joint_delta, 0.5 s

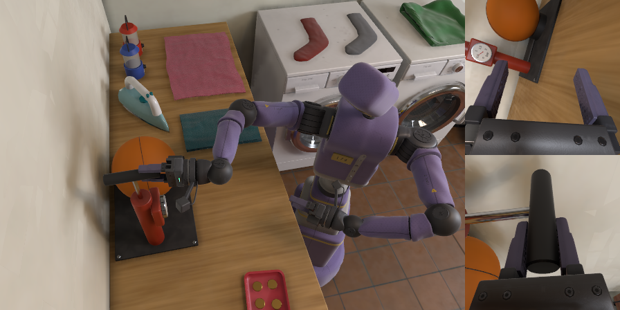R joints 133 54 -126 71 -158 78 -3, 467 -490 1212, 38 -93 0, 0 0 100, 27. L joints 100 23 -122 110 -128 -25 -42, 275 -127 974, -18 -97 -13, -34 18 -92, 68. Torso joints 328. Camera 835 -152 1904, -57 -19 -80, -34 94 2

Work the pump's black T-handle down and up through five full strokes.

R550453522418542470406473 L501503501504500502499500
